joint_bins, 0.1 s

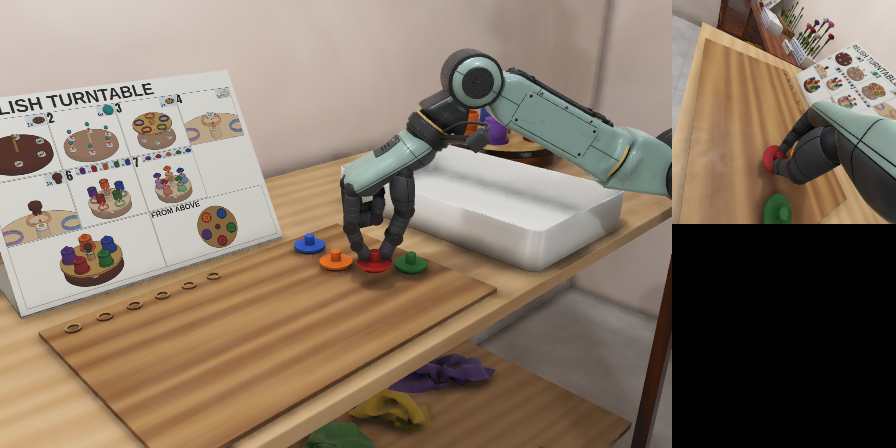R joints -48 11 107 1 -81 -2, 437 430 866, 0 0 -100, 65 76 0, 1, tips 20 43 149, 21 73 150, 8 53 81, -13 50 71. Torso joints 645. Base. Camera -123 1044 1245, 67 -64 -38, -69 -72 -1

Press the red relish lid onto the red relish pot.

128 128 128 128 128 128 0 128 128 128 128 128 128 128 128 128 128 128 128 128 128 128 128
